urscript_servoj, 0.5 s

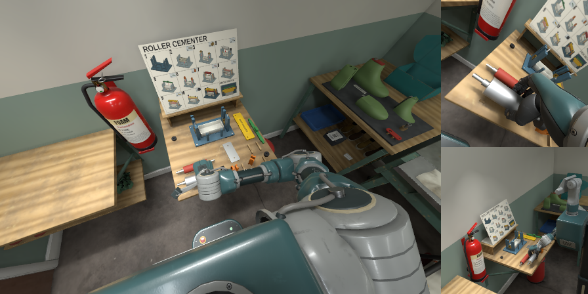R joints 30 36 -81 129 -1 -92 81, 351 -16 62, 0 -1 -100, 100 3 0, 37, tips 17 20 124, 21 72 126, 4 72 125, -13 73 122, -27 69 110. Torso joints 804. Base. Head -19 59. Camera 117 -25 689, 48 -16 -86, -32 -95 0
servoj([0.5308, 0.6275, -1.4122, 2.2471, -0.0231, -1.6015, 1.4161])
rq_move(157)
set_thumb([0.017, 0.020, 0.124])
set_index([0.021, 0.072, 0.126])
set_middle([0.004, 0.072, 0.125])
set_ring([-0.013, 0.073, 0.122])
set_little([-0.027, 0.069, 0.110])
set_torso([0.804])
set_base([0.000, 0.000, 0.0000])
set_head([-0.3282, 1.0326])

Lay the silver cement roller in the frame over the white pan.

servoj([0.7248, 0.6730, -1.2035, 2.3631, 0.3053, -1.7293, 1.2987])
rq_move(195)
set_thumb([0.017, 0.051, 0.114])
set_index([0.021, 0.055, 0.121])
set_middle([0.004, 0.063, 0.123])
set_ring([-0.013, 0.069, 0.121])
set_little([-0.027, 0.068, 0.109])
